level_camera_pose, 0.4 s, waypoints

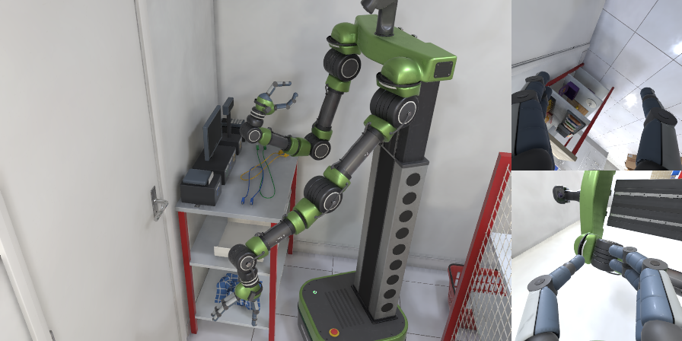R 137 709 1751, 87 -48 11, 49 86 -15, 35, tips 0 -26 146, 12 26 147, -12 26 147. L -72 1262 1091, -40 88 -27, 88 45 18, 126, tips 0 75 145, 12 -74 147, -12 -74 147. Base. Camera 2116, 0 53 85, 100 0 0
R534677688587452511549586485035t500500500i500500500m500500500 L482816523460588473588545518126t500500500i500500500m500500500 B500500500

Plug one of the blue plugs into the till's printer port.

R527697679535412468588543481016t500513498i500489498m500489498 L482815523
